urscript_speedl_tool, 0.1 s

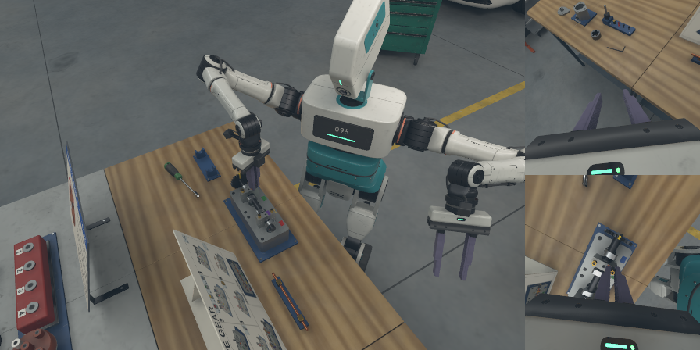R -72 895 783, 0 100 0, 67 0 74, 9. L 440 833 409, -6 82 -57, -96 10 25, 50. Base. Camera 1025, -4 73 68, 100 5 0

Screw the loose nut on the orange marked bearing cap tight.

speedl(in_tool([0.000, 0.000, 0.000, 0.01, 0.00, 0.05]), a=5) # right
rq_move(217) # right
speedl(in_tool([0.000, 0.000, 0.000, 0.00, 0.00, 0.00]), a=5) # left
rq_move(156) # left
set_base([0.000, 0.000, 0.00])
